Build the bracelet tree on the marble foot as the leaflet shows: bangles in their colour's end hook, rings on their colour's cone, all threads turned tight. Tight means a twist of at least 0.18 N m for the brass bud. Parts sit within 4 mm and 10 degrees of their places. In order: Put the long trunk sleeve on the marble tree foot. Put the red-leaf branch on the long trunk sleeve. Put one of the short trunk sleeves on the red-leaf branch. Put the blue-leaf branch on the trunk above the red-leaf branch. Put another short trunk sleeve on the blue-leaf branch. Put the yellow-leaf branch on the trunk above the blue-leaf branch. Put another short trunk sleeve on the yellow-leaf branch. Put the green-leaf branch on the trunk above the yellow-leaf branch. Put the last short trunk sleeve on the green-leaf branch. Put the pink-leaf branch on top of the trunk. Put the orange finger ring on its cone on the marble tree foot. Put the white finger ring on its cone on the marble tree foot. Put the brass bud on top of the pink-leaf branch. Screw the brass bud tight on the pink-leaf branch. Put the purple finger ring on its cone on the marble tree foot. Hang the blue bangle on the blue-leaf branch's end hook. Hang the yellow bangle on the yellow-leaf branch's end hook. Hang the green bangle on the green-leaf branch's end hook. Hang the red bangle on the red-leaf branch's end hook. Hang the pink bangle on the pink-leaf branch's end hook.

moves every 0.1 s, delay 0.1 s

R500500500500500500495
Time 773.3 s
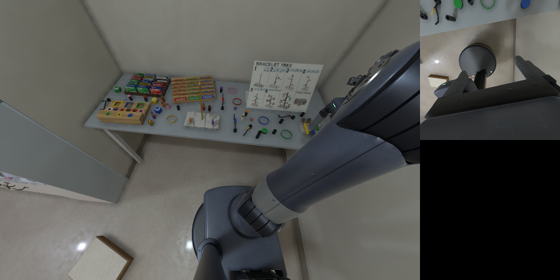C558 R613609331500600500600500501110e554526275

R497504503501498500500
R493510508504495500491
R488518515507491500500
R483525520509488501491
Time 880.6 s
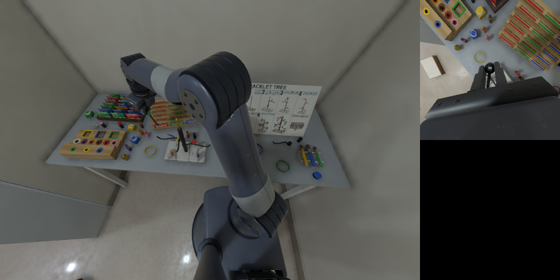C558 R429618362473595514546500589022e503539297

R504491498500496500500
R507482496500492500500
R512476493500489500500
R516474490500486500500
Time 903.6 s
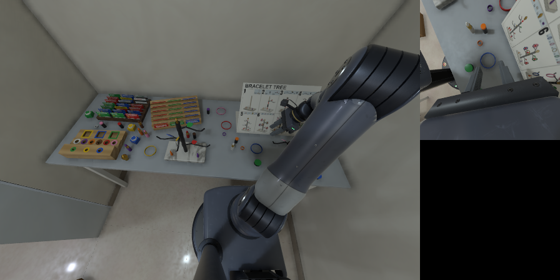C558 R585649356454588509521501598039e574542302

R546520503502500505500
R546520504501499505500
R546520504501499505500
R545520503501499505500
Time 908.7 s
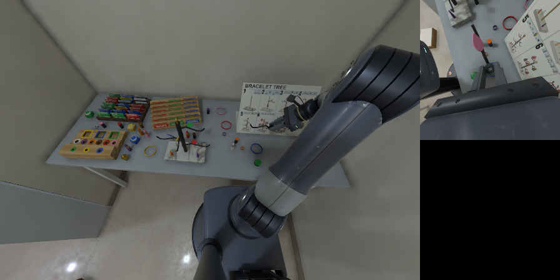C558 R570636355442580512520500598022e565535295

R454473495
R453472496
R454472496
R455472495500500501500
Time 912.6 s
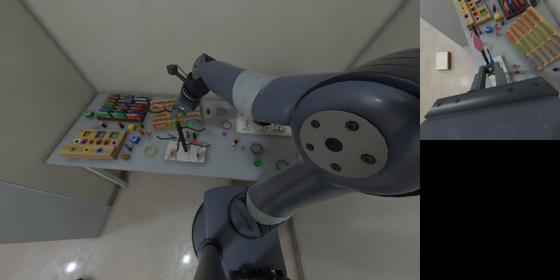C558 R465603345441580513523500597022e535524268

R501514500
R501514500
R501514500
R501514500
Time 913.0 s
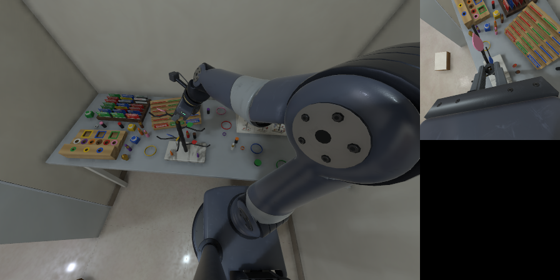C558 R465609345441580514523500597022e535524270

R501513500
R501512499
R501508500
hold
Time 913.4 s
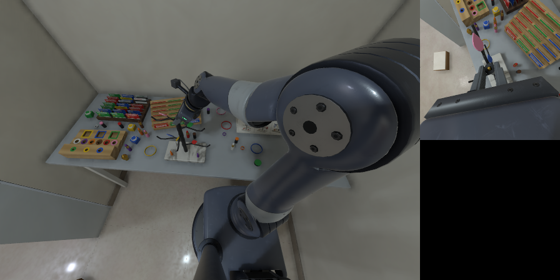C558 R465615345441580514523500597022e533525273

hold
hold
R501500500500500500513
hold
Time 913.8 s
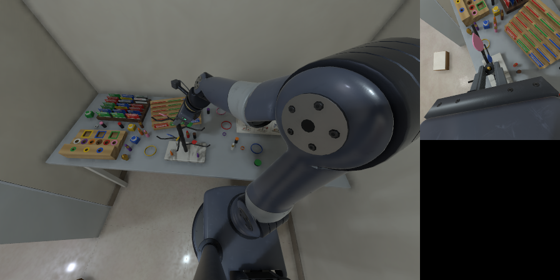C558 R465615345441580514523500597027e533525273

hold
R501499499
R502498499
R507490498
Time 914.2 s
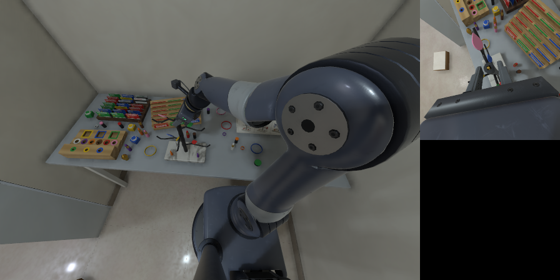C558 R466615345441580514523500597035e533525273

R515483496
R529481493500501500500
R541485491
R547494491500502500500
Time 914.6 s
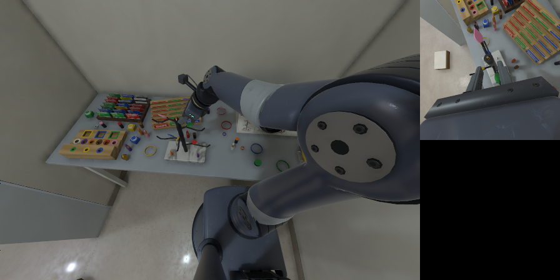C558 R477608343441580514524500597035e538524263

R549506492500503500500
R547517496500502501500
R545526501500502501500
R542534505500502500500
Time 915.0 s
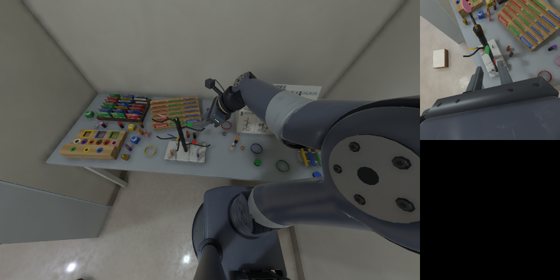C558 R498614341441579517527500596035e539524259

R539537506500502500503
R536539508500502500500
R536541509500503500500
R535540509500503500500
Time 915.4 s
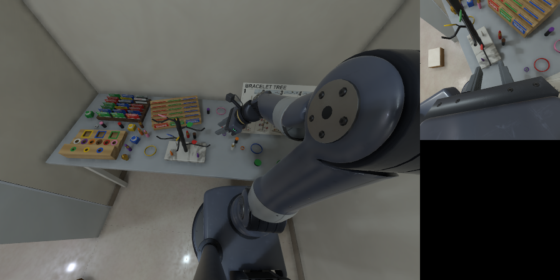C558 R514630344441578519530500595038e541525274

R535539508500502500500
R534538508501502500500
R535539508501502500500
R534539508500502500500
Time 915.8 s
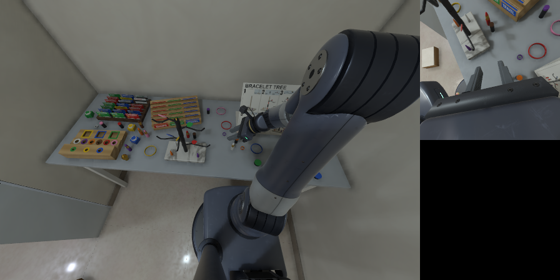C558 R529648348440577521533500594038e550530294

R534539508500503500503
R534538508500503500500
R532535507500502501500
R525528505
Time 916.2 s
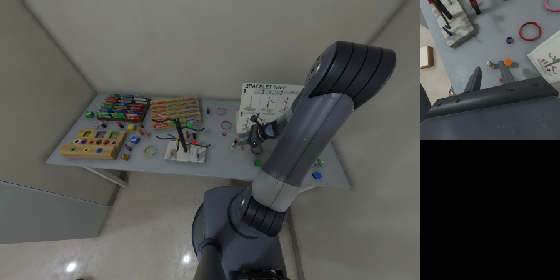C558 R542663351440577523536501593041e560539306

R518520504501501500500
R509510502
R503503500500501499500
hold
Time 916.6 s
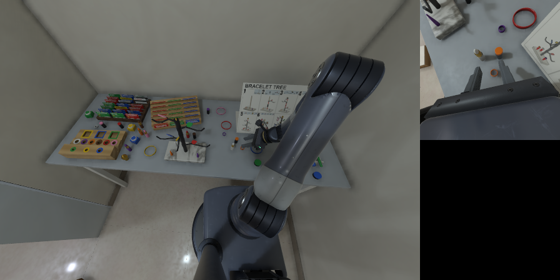C558 R549671352440576524538500593041e569546313

R500500500
hold
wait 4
R499499499
hold
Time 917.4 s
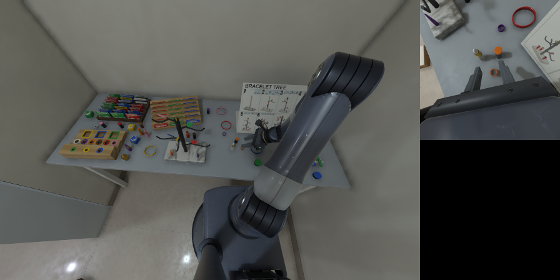C558 R549671352441577524538500593041e569546313

hold
hold
R500507499
R500516499
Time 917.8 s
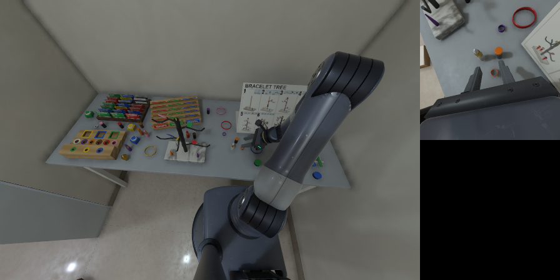C558 R548672352441577524538500593041e569547314

R499522500
R499525500
R500523499
R500517499
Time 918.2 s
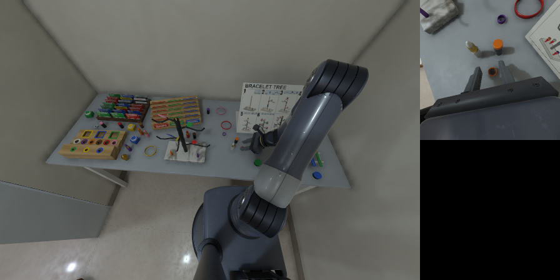C558 R548682352440577524538500593041e573555320

R500509499
R500503500
hold
R500499499500500500477
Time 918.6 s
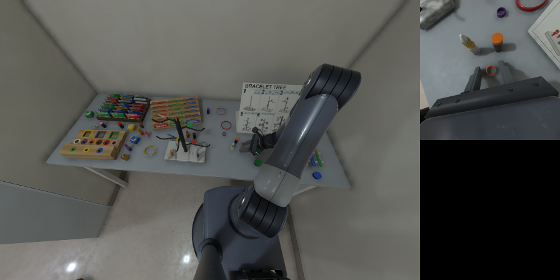C558 R548685352441577524538500593041e574557322

R500499499
hold
hold
hold
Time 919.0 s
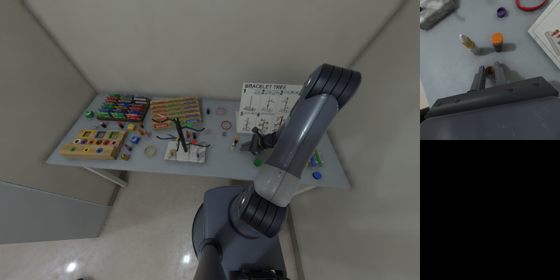C558 R548685352441577524538500593022e574557322

hold
R500500500500500500495
hold
hold
R500500499
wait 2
R500488499500500500504
R499475499
R497463499500501500500
